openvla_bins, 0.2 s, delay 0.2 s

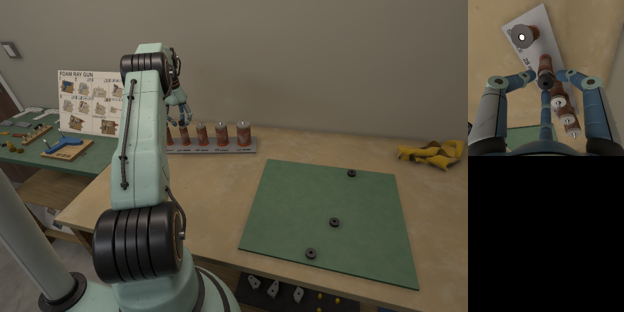R -217 -144 1082, 10 78 62, 85 -39 35, 38, tips 0 -27 146, 23 14 146, -23 13 146. Base. Camera 664, -9 -78 -62

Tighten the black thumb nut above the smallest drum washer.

128 128 128 119 62 75 70 128 128 128 128 128 128 128 128 128 128 128 128
